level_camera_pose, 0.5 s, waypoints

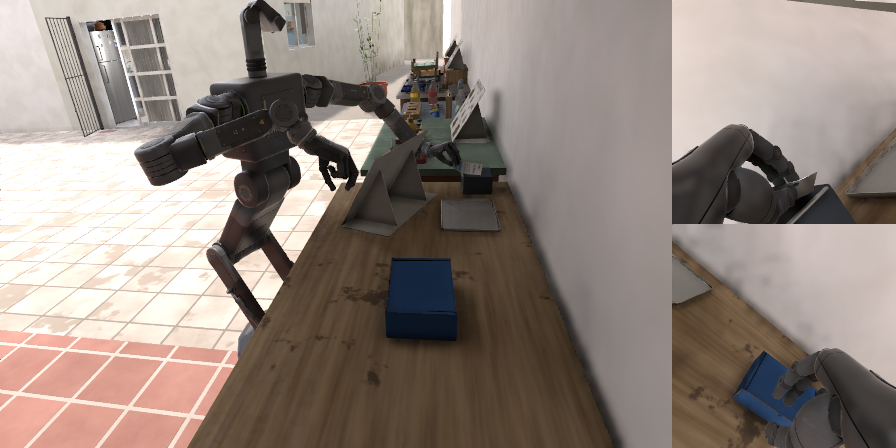R -20 374 1044, 9 100 -2, 98 -9 -16, 24, tips 15 27 125, 24 66 125, 6 66 125, -10 40 66, -22 39 60. L 440 553 1690, 50 56 -66, -34 83 45, 0, tips 15 -41 123, 24 -52 125, 6 -52 125, -10 -42 56, -22 -41 52. Base. Camera 664, -3 42 91, 100 8 0
R495594511509600498598491484024t500500500i500500500m500500500r500500500l500500500 L610638672550556434466583545000t500500500i500500500m500500500r500500500l500500500 B500500500

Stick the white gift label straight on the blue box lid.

Ri500500501m500499499 L605624679550556434466583544000t501490497i498506498m500504498r500498499l500499499 B500501500
